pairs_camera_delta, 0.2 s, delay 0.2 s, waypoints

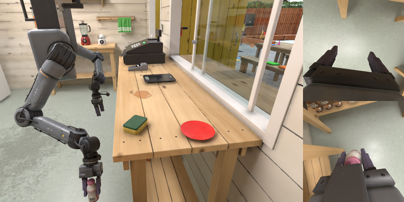R -265 407 790, 7 99 -7, -99 6 -12, 45. L -406 89 1408, 15 94 29, -1 30 -95, 94. Base. Camera 1312, -1 -90 -43

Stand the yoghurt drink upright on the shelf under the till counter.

R: position x=+66 y=+33 z=+65 rotation rx=+1.2 ry=-11.6 rz=-4.8 grip=-5 | L: position x=+1 y=+0 z=+0 | base forward=+0 left=+0 turn_left=+0.0
